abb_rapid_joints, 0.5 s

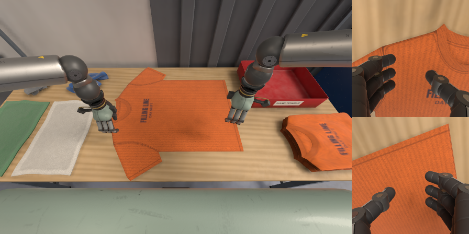R joints 113 45 -127 113 -65 7 -11, 483 -257 942, 0 0 -100, -97 26 0, 46, tips 0 -33 145, 23 31 146, 0 31 146, -23 31 146. L joints 99 55 -117 113 -70 -2 -34, 462 297 894, 0 0 -100, 100 0 0, 46, tips 0 33 145, 23 -31 147, 0 -31 147, -23 -31 147. Torso joints 768. Base. Head 0 57. Camera 125 0 1481, 54 0 -84, 0 -100 0
T_ROB_R: MoveAbsJ [112.8,45.2,-127.1,113.3,-64.7,6.5,-10.7], vmax, fine, tool0;
T_ROB_R: g_MoveTo 45.5;
T_ROB_R: Set_thumb [0.0,-32.6,145.2];
T_ROB_R: Set_index [23.0,30.6,146.3];
T_ROB_R: Set_middle [0.0,30.6,146.3];
T_ROB_R: Set_ring [-23.0,30.6,146.3];
T_ROB_L: MoveAbsJ [99.3,54.7,-117.3,112.7,-69.6,-2.3,-33.8], vmax, fine, tool0;
T_ROB_L: g_MoveTo 45.8;
T_ROB_L: Set_thumb [0.0,32.7,145.1];
T_ROB_L: Set_index [23.0,-30.7,146.7];
T_ROB_L: Set_middle [0.0,-30.7,146.7];
T_ROB_L: Set_ring [-23.0,-30.7,146.7];
Set_torso [767.7];
Set_base [0.0,0.0,0.0];
Set_head [0.0,57.3];

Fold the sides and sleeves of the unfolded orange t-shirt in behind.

T_ROB_R: MoveAbsJ [102.3,52.2,-123.6,111.0,-64.7,-1.3,-33.3], vmax, fine, tool0;
T_ROB_R: g_MoveTo 45.8;
T_ROB_R: Set_thumb [0.0,-31.9,144.7];
T_ROB_R: Set_index [23.0,31.2,146.2];
T_ROB_R: Set_middle [0.0,31.2,146.2];
T_ROB_R: Set_ring [-23.0,31.2,146.2];
T_ROB_L: MoveAbsJ [96.7,53.8,-118.3,110.9,-67.0,-4.2,-34.7], vmax, fine, tool0;
T_ROB_L: g_MoveTo 46.2;
T_ROB_L: Set_thumb [0.0,32.0,145.0];
T_ROB_L: Set_index [23.0,-31.4,146.6];
T_ROB_L: Set_middle [0.0,-31.4,146.6];
T_ROB_L: Set_ring [-23.0,-31.4,146.6];
Set_torso [766.5];
Set_base [-0.1,0.0,0.0];
